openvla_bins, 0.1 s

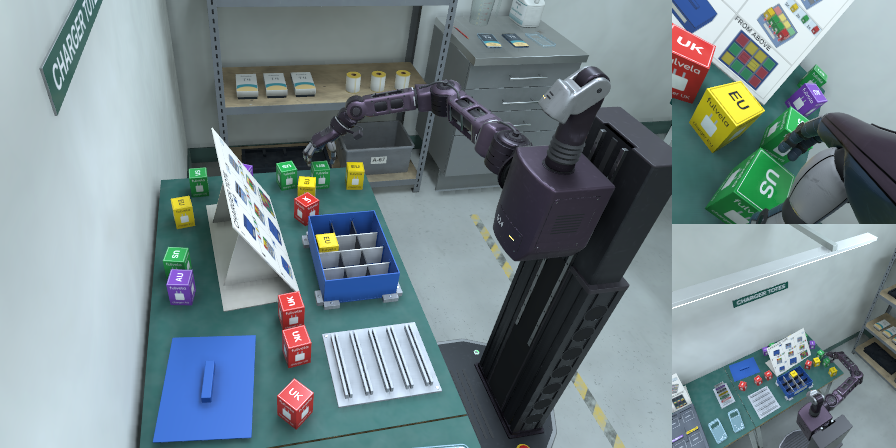R -48 -195 1630, -9 77 64, -97 7 -23, 60, tips 13 3 105, 20 76 106, 5 75 105, -8 34 56, -18 33 50. Base. Camera 998, 6 -76 -65

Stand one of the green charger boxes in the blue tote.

128 130 129 128 128 128 165 128 131 128 128 126 128 128 125 128 128 128 128 128 128 128 128 128 128
